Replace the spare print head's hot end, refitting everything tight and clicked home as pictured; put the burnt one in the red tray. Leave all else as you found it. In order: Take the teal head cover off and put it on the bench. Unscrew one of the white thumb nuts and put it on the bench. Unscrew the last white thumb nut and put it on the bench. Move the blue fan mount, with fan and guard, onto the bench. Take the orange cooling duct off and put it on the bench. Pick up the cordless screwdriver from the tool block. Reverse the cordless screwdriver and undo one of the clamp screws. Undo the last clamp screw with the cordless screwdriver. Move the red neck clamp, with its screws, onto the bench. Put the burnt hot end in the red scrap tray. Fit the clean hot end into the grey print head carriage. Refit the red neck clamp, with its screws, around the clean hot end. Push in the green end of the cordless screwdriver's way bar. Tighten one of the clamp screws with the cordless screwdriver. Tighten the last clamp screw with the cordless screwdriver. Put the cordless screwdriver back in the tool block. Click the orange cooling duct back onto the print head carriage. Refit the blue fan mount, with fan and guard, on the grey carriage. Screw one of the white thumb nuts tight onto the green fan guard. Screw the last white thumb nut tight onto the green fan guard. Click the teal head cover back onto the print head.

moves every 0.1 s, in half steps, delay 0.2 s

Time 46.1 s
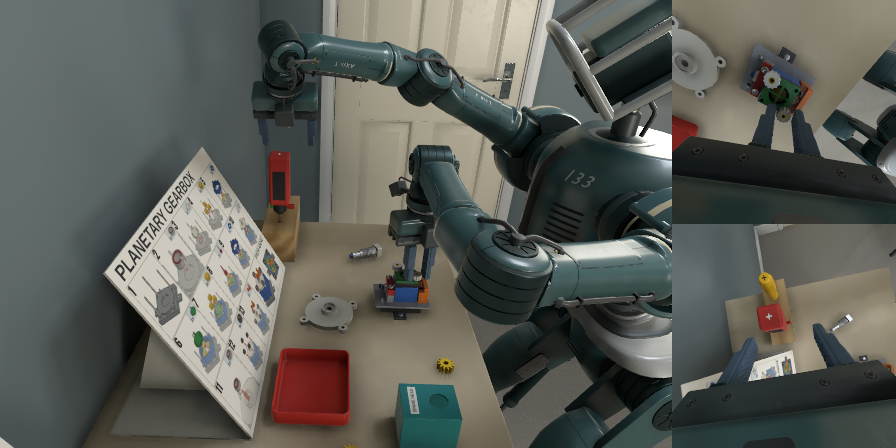C528 R480578483499586550600500502074e544548491 L543627441500600500597500525023e549575366

hold
hold
L500500500500450500491
L500500500500400500500
L500500500500384500500e503480500
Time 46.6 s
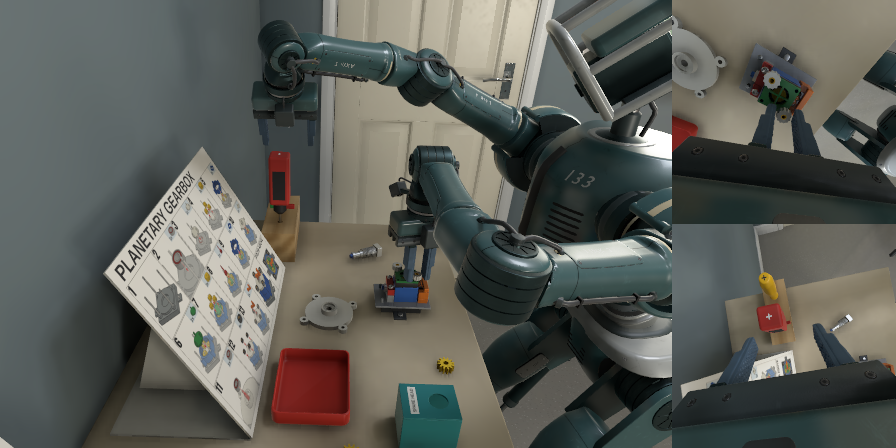C528 R480578483499586550600500502074e544548491 L543627441500600500597500525023e549576366

L500500500500382500500
L500500500500382500494
L500500500500382500500
L500500500500384500500
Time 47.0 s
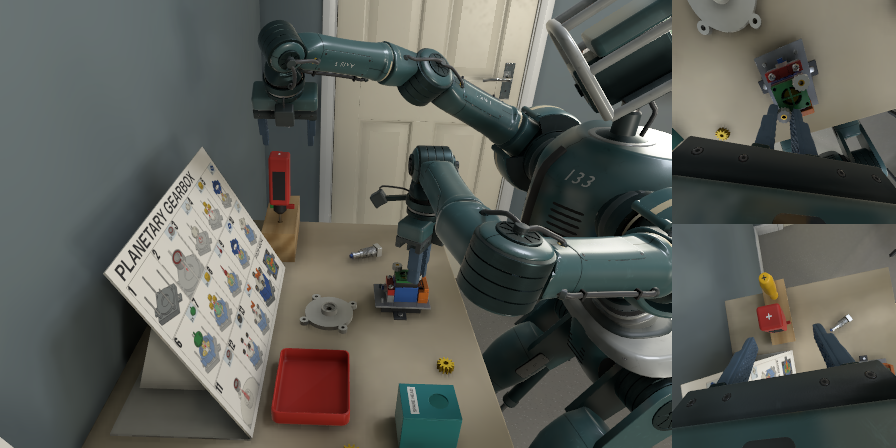C528 R480578483499586550600500502074e544548491 L543627441500600500548500588018e550572366

L500500500500382500500e504480499
L500500500500382500500
L500500500500382500500
L500500500500384500500
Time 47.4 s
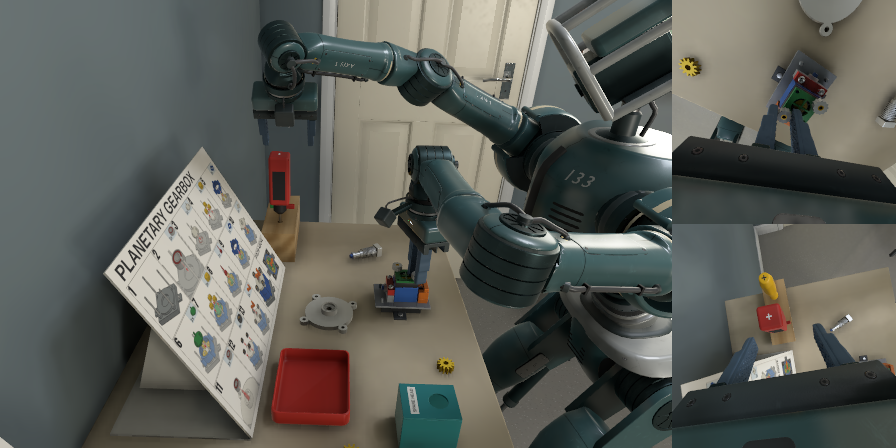C528 R480578483499586550600500502074e544548492 L543627441500600500461500592018e550569366

L500500500500382500500e506478500
L500500500500382500500
L500500500500382500500
L500500500500382500500
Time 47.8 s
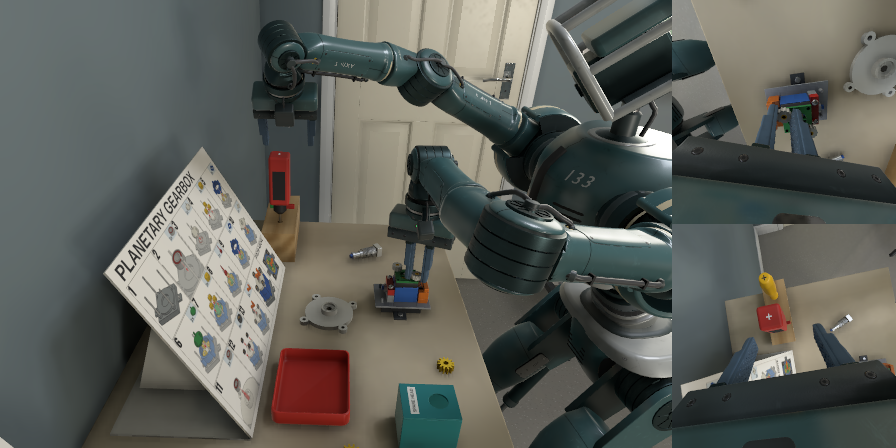C528 R480578483499586550600500502074e544548491 L543627441501600500404500527018e551565366

L500500500500382500500e507474505
L500500500500384500500
L500500500500382500500
L500500500500382500500
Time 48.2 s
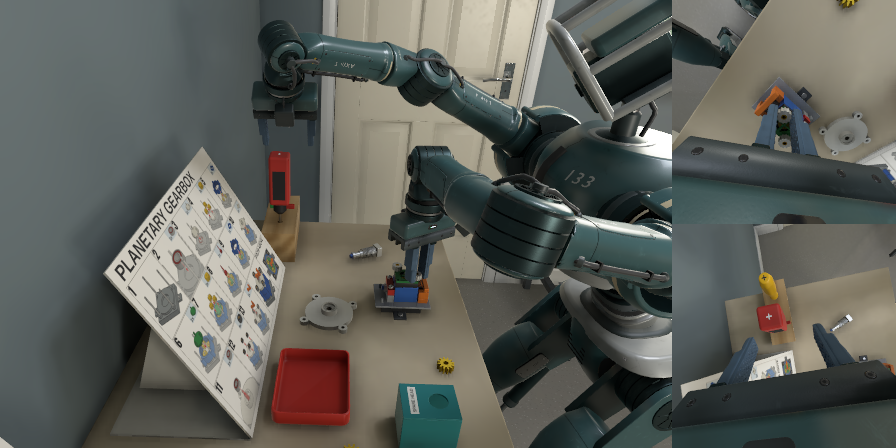C528 R480578483499586550600500502074e544548491 L543627441500600501419501441018e553561367

L500500500500382500500
L502500499500382500500e511468509
L500498500500382500500
L500498500500382500500
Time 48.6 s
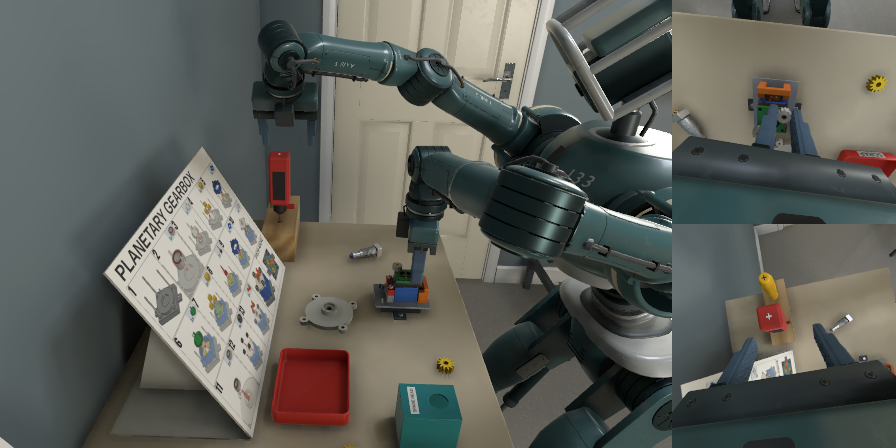C528 R480578483499586550600500502074e544548492 L543627441500600501495501400018e554556368

L500496500500384500500
L500496500500384500500
L500496500500392500500e516466516
L499498498500432500500
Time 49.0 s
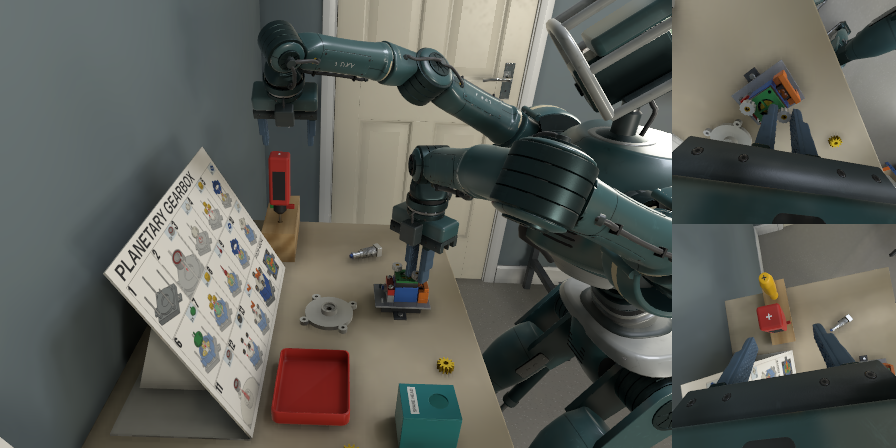C528 R480578483499586550600500502074e544548492 L543626441500600501575501434018e557549370

L499498498500476500500
hold
hold
L501490502
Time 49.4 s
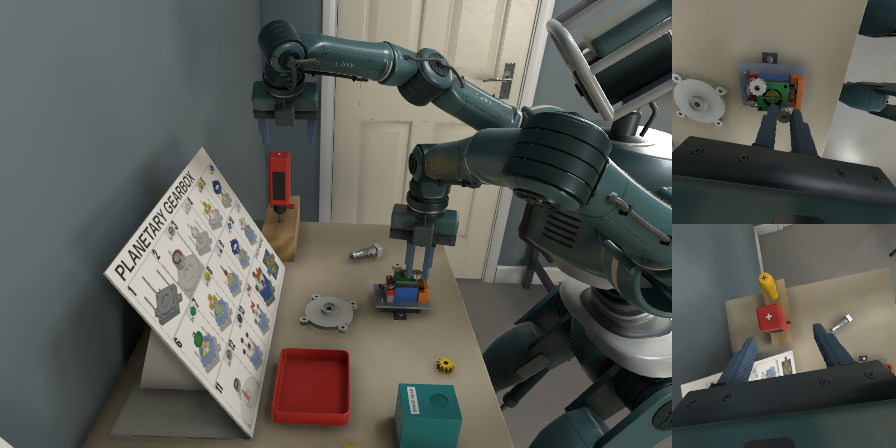C528 R480578483499586550600500502074e544548492 L543626441499600500598501481018e559544372

L502480499500504500500
L504474483499520498500
L510478465499540498500
L515486446500562500500
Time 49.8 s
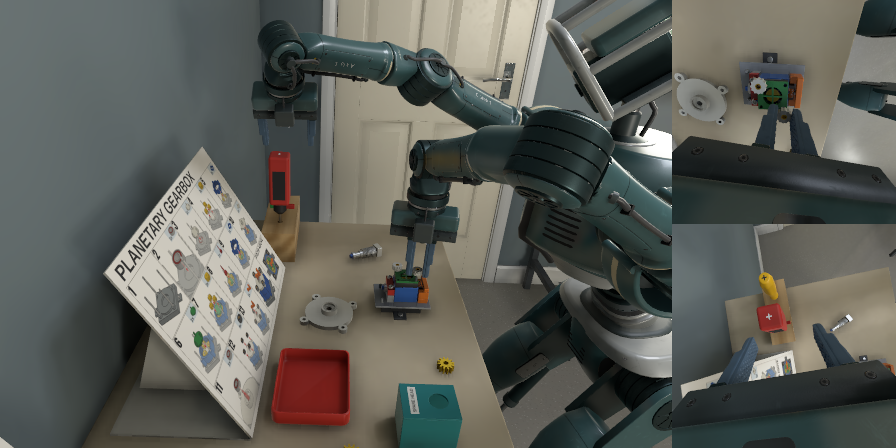C528 R480578483499586550600500502074e544548492 L543624441499600500598501480018e560544372

L518498435500582500500
L520516436499592498500
L516534445499594498500
L512550461499590498500
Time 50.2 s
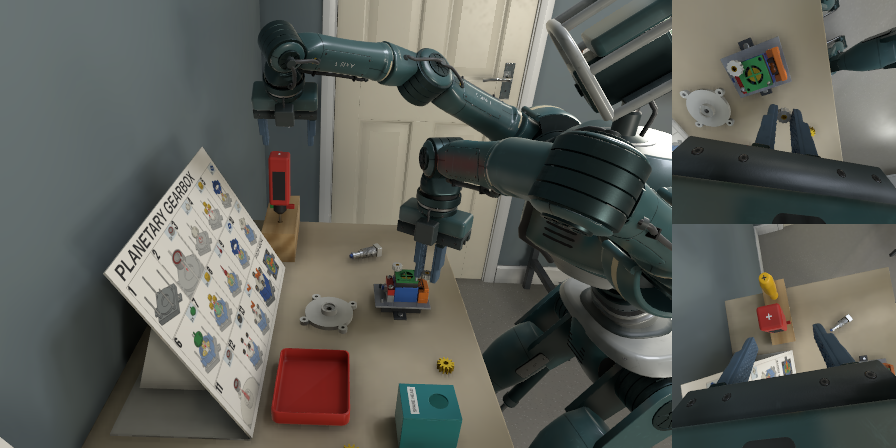C528 R480578483499586550600500502074e544548492 L546621430499600500579501439018e563547359

L508560475500584500500e496540477
L504560486500570500500
L503556495500552500500
L502548499500526500500
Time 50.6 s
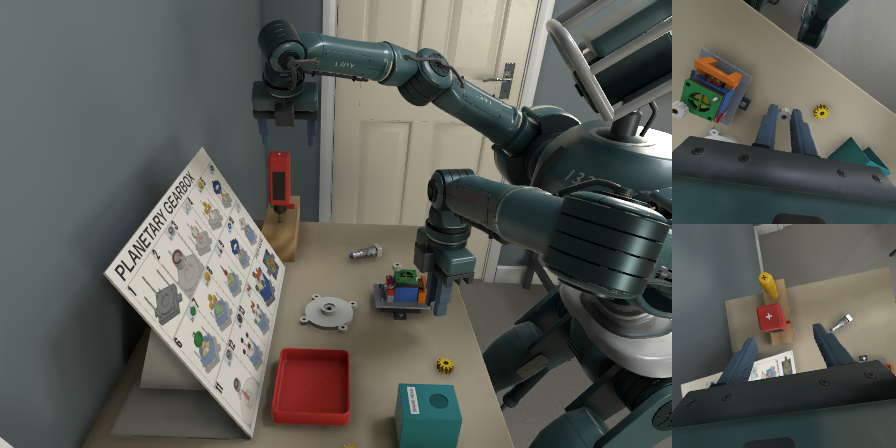C528 R480578483499587550600500502074e544548491 L548631421500600500523500403018e564556350

L500540500500508500500
L500528500
L500518500
hold
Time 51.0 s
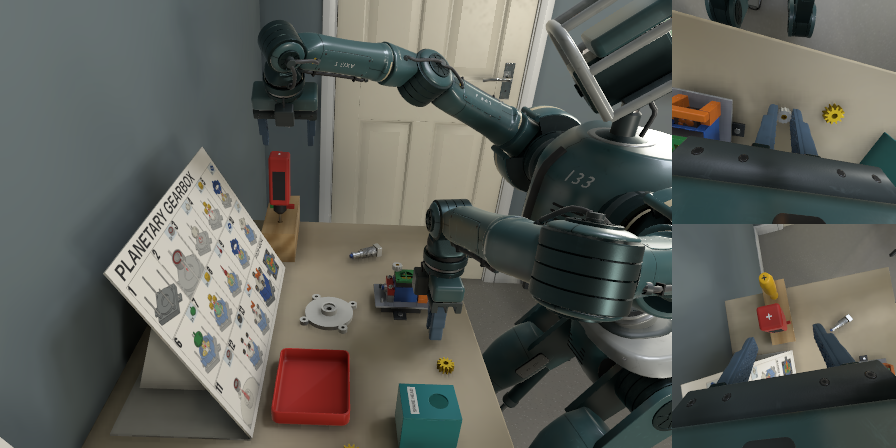C528 R480578483499586550600500502074e544548491 L548642420500600500498500400018e561563350

L500502500
hold
hold
L500500500500500500510
L500500500500500500509
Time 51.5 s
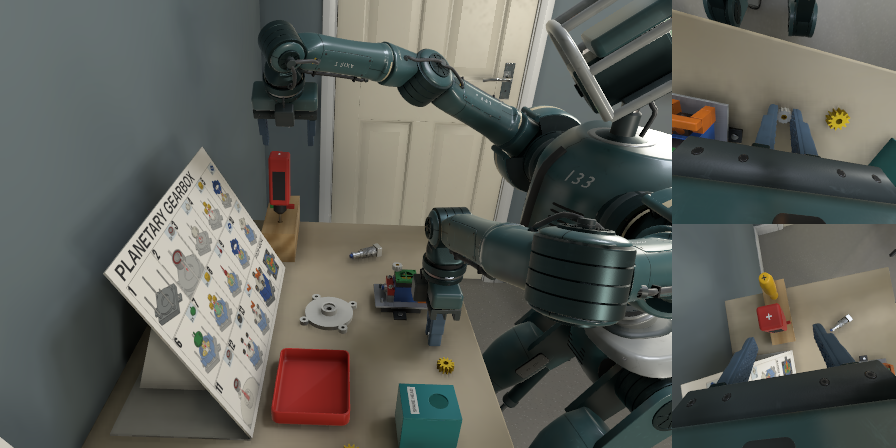C528 R480578483499586550600500502074e544548491 L548644420500600500499500400018e561564350

hold
hold
L500494500
L500482500
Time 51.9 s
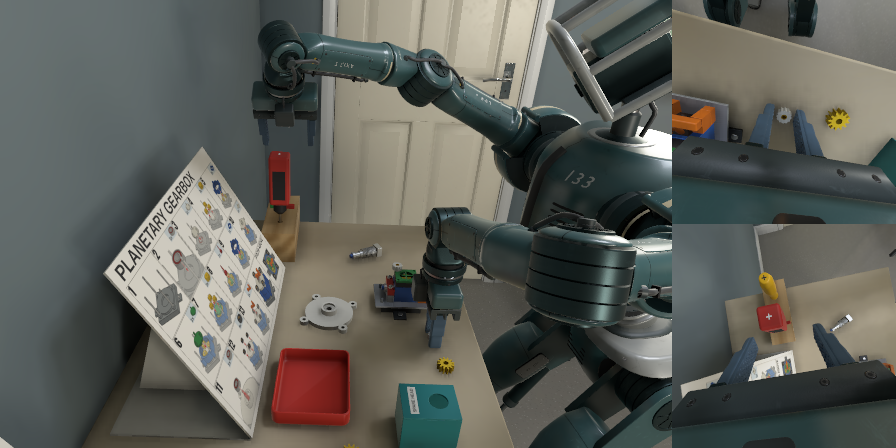C528 R480578483499586550600500502074e544548491 L548644420500600500499500400027e561564350

L498466501500518500500
L498450501500552500500
L497444505500580500500
L495446512500594500500e504482505
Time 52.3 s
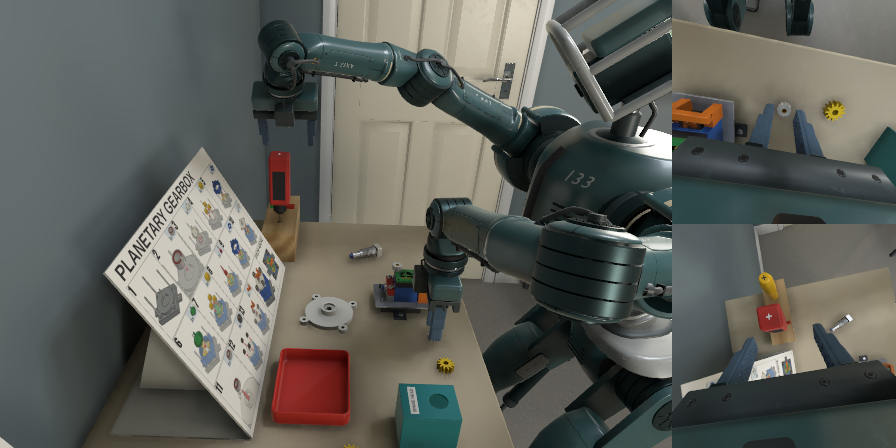C528 R480578483499586550600500502074e544548491 L548639420500600500488500401027e562562349

L491450518500600500500e498486510
L488456523500600500500e492494515
L486466527500600500500e485500520
L485472531499602498500e479504525
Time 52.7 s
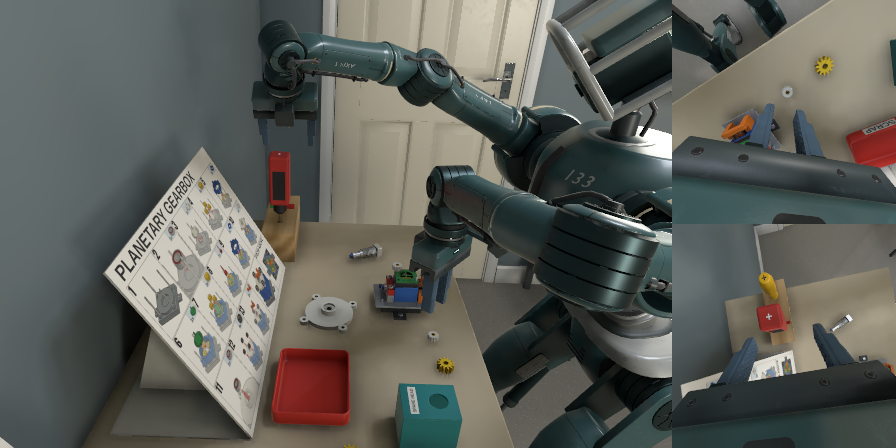C528 R480578483499586550600500502074e544548491 L547627423500600500426500433027e563559350

L483480535499602498500e476508531
L481488540500600500500e474512535
L479494541500600500500e474516535
L479498541500600500500e474516537
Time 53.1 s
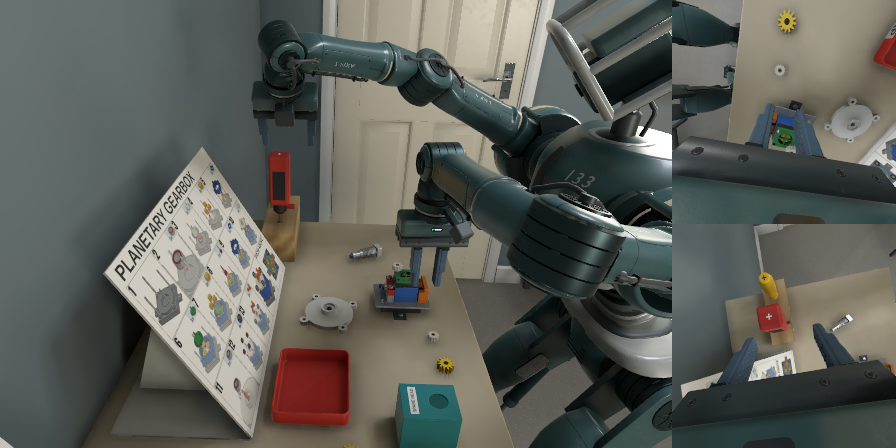C528 R480578483499586550600500502074e544548491 L543621430500600500400500504027e558559356

L479500544502602499500e475518539
L478502545500600500500e476518543
L479506544500592500500e478520542
L481510542500582500500e481518540
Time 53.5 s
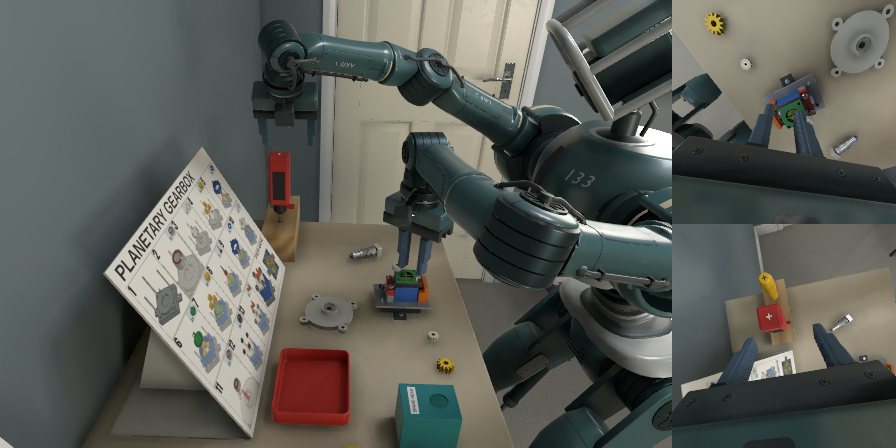C528 R480578483499586550600500502074e544548492 L539621440500600500431500572027e553563364

L484516534501564502500
L490524522501544502500
L493524511500526500500
L498522504500512500500
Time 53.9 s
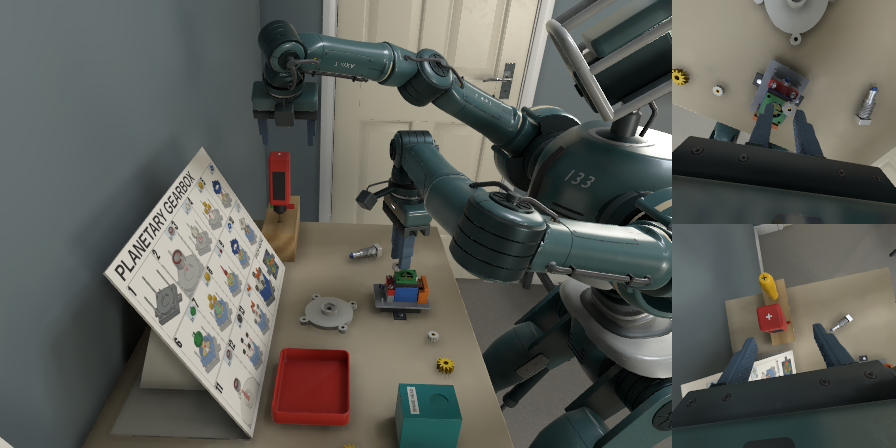C528 R480578483499586550600500502074e544548491 L535623448500600500479500598027e549567373

L498514501
hold
hold
hold
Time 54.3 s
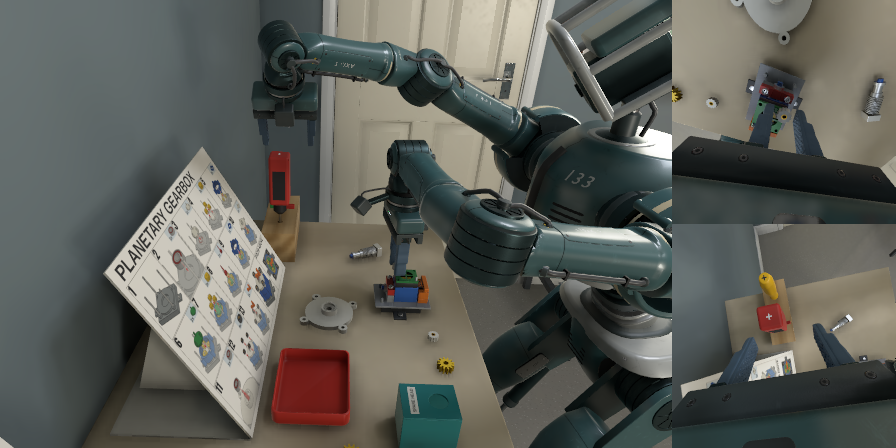C528 R480578483499586550600500502074e544548491 L535627449500600500488500599027e548570375

L500500500500500500482
hold
hold
hold
L502500499500472500500
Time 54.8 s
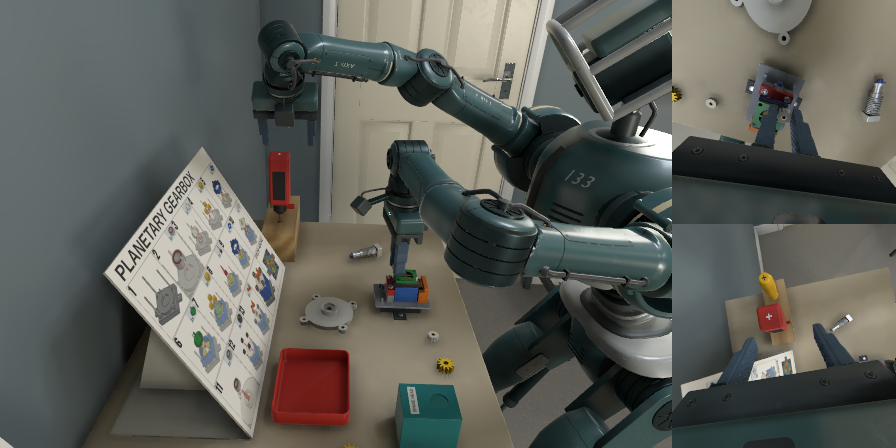C528 R480578483499586550600500502074e544548491 L535627449500600500488500599018e548570375

L500500500500424500500
L500500500500394500500
L500500500500384500500e504480502
L500500500500384500500
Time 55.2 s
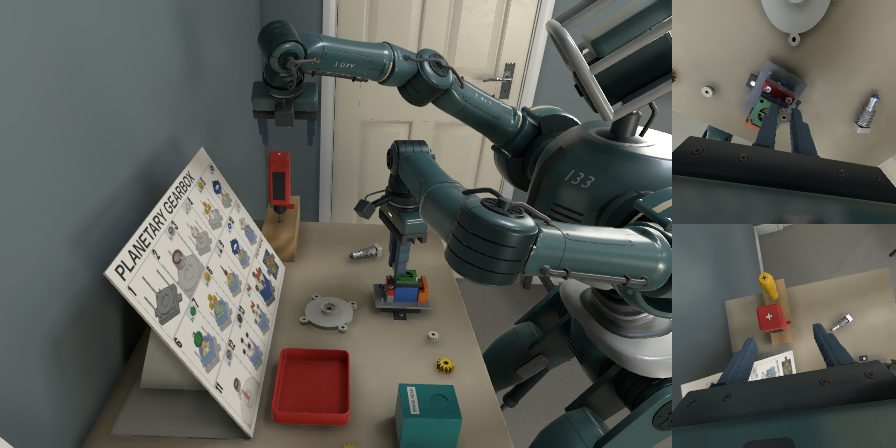C528 R480578483499586550600500502074e544548491 L535627449500600500462500592017e548570375

L500500500500382500500
L500500500500382500500
L500500500500382500500e505476503
L500500500500382500500
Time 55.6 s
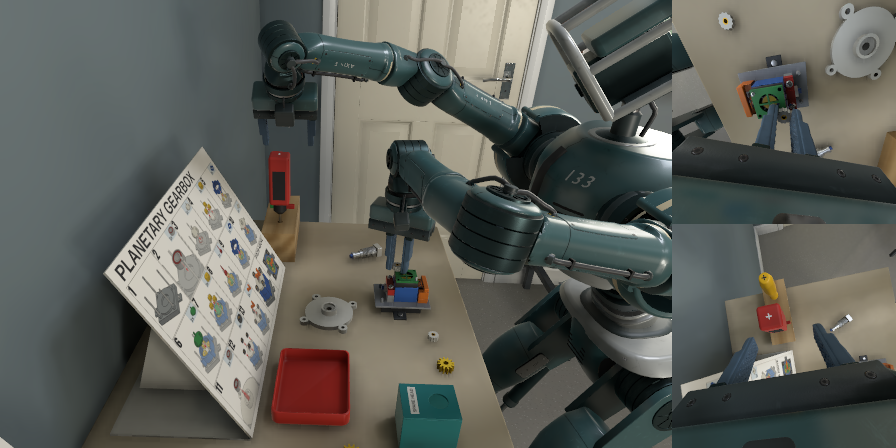C528 R480578483499586550600500502074e544548491 L535627449500600500404500529017e549566375

L499500498498382501500
L499500498498382501500
L499500498500382500500e508474506
L499500498500382500500
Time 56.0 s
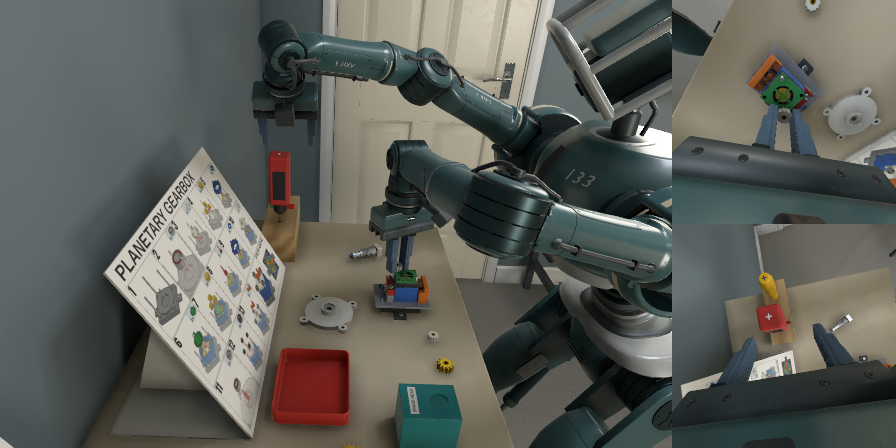C528 R480578483499586550600500502074e544548492 L535627449500600500417500444017e550561376

L499500498498382501500
R499500498 L499500498498382501500
L499498498498382501500
L499498498500384500500e514466514
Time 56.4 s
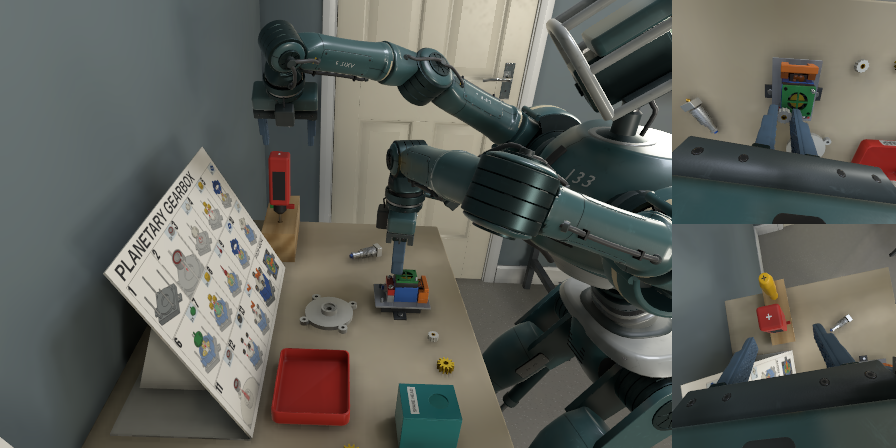C528 R480578483499586550600500502074e544548492 L535627449500600501493501400017e551556377

L499498498500382500500
L499498498498382501500
L499498498498382501500
L499498498500410500500
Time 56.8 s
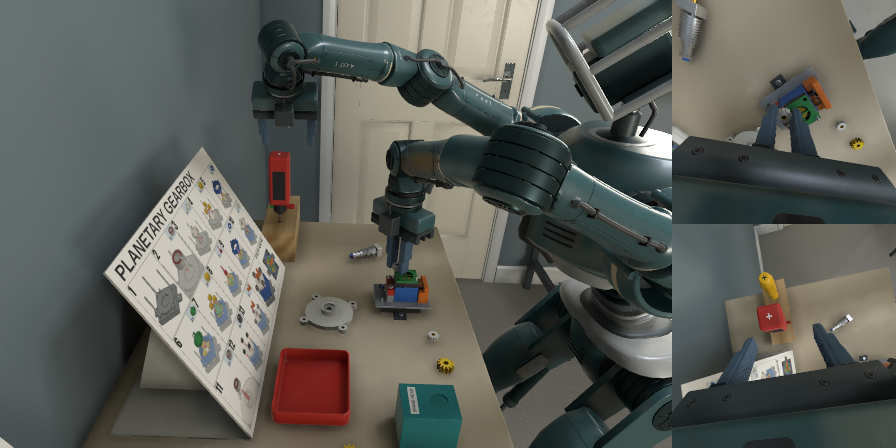C528 R480578483499586550600500502074e544549491 L535627449500600501573500432017e554549380

L499498498500458500500
hold
hold
L499498498500550500510
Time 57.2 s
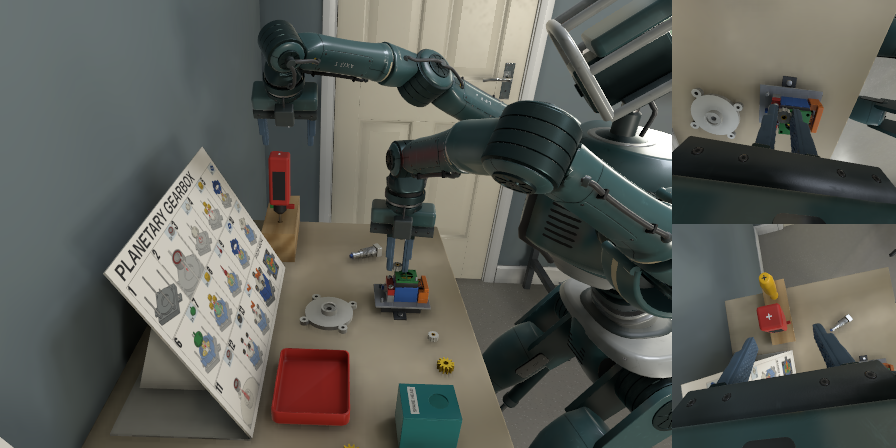C528 R480578483499586550600500502074e544548491 L535627449500600501599500489017e556544382

L499498498500600500505
L502500499499618498500
L500502500497618500500
L500502500500618500500
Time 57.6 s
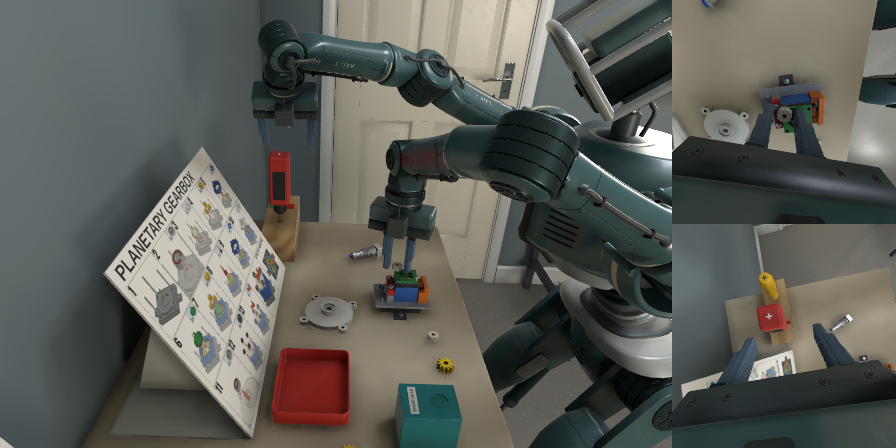C528 R480578483499586550600500502074e544548491 L535627449500600501589500454024e555547380

L500500500500616500500
L500500500500618500500
L501500502500616500500e492520494
L500500500500618500500
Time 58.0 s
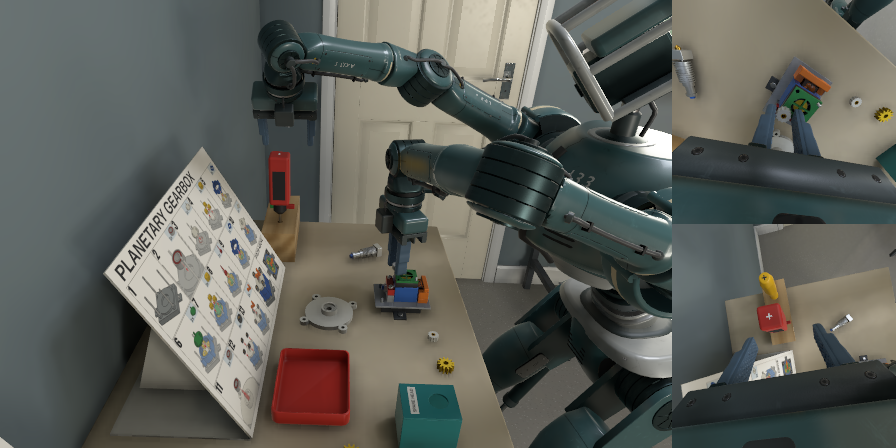C528 R480578483499586550600500502074e544548491 L535627449500600500519500402022e552554378

L500500500500618500500
L500502500500618500500
L500502500500618500500
L500500500500618500500
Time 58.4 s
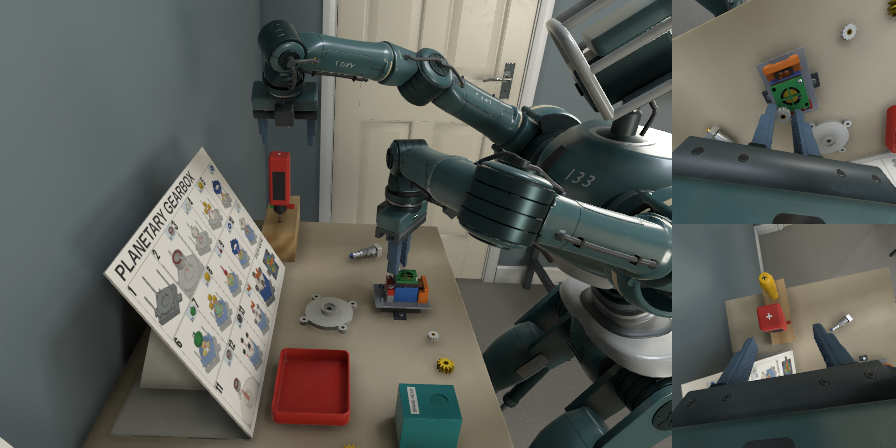C528 R480578483499586550600500502074e544548491 L535627449500600500435500424022e550560376

L500500500499618498500e496516498
L501500502499618498500
L501500502500618500500
L500500500500616500500
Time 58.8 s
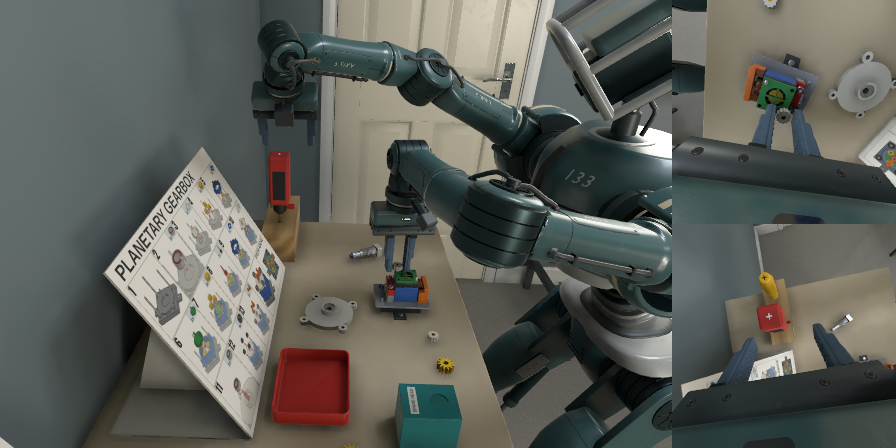C528 R480578483499586550600500502074e544548491 L535627449500600500400500502022e549564375

L499500498499618498500
L500500500499618498500
L500502500502616499500e499510498
L500500500502618499500
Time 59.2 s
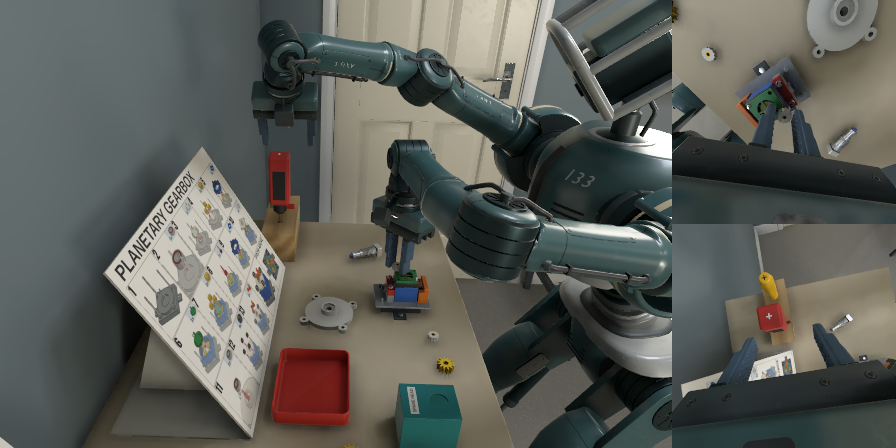C528 R480578483499586550600500502074e544548491 L535627449500600500440500580022e548569375

L500500500500618500500
L501500502500618500500
L500500500500616500500
L500500500500616500500
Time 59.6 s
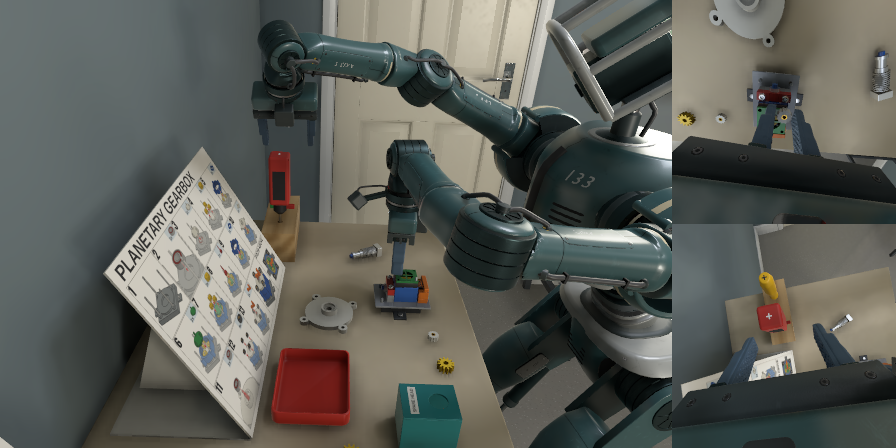C528 R480578483499586550600500502074e544548491 L535627449500600501525499597022e547572374

L500502500499608498500
L500500500500570500500
hold
hold
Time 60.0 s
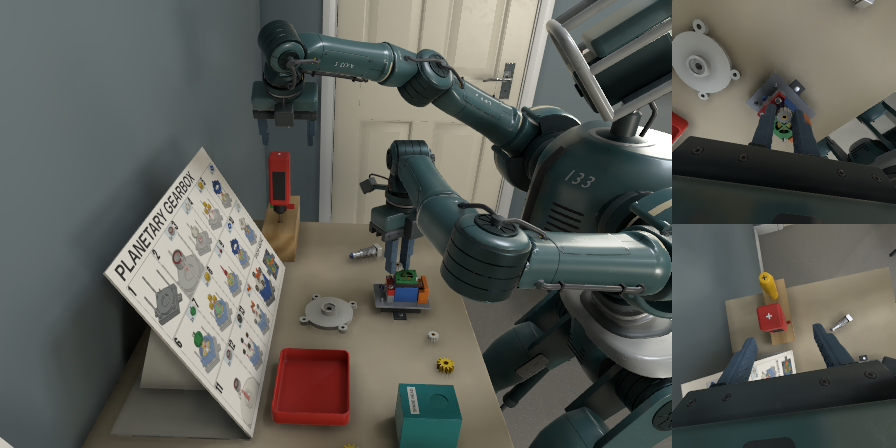C528 R480578483499586550600500502074e544548491 L535627449500600500590499544022e547575375

hold
L500500500500450500491e501488502
L500500500500400500500
L500500500500384500500
